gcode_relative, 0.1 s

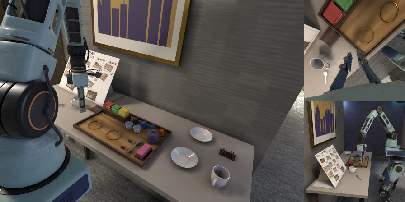R 371 291 84, -2 -1 -100, -51 -86 1, 20. Base. Camera -70 -339 521, 77 43 -46, 53 -84 10

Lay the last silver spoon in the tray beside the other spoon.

G91 G1 X0.0 Y22.7 Z0.0 A0.0 B0.1 C-2.3 S20.2
